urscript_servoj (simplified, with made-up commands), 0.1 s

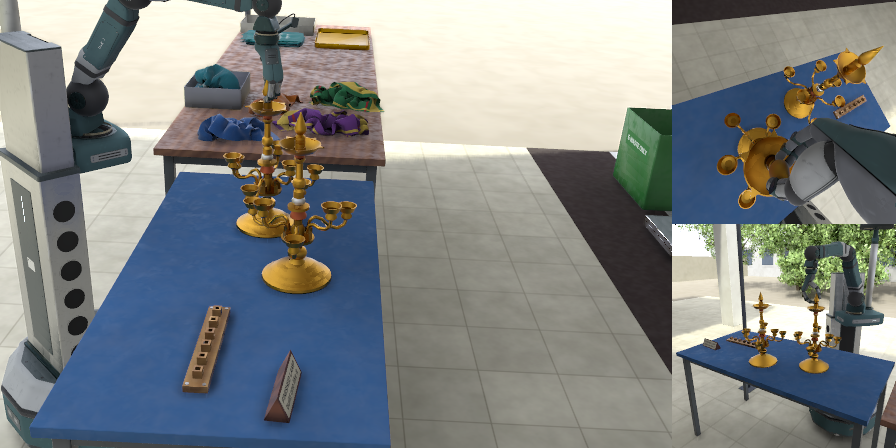R joints 56 23 74 83 58, 383 -407 404, 24 55 -80, -32 -73 -60, 26, tips 15 28 124, 22 67 125, 4 71 125. Torso joints 582. Base. Camera -850 -1949 931, 63 65 -42, 73 -68 4
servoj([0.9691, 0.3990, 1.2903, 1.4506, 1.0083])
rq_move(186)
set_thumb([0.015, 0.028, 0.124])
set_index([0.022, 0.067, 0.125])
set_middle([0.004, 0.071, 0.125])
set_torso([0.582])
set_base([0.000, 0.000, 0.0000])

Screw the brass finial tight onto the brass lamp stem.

servoj([0.9666, 0.3391, 1.3771, 1.4230, 1.4920])
rq_move(227)
set_thumb([0.016, 0.038, 0.121])
set_index([0.021, 0.062, 0.123])
set_middle([0.004, 0.065, 0.124])
set_base([0.000, 0.000, 0.0005])
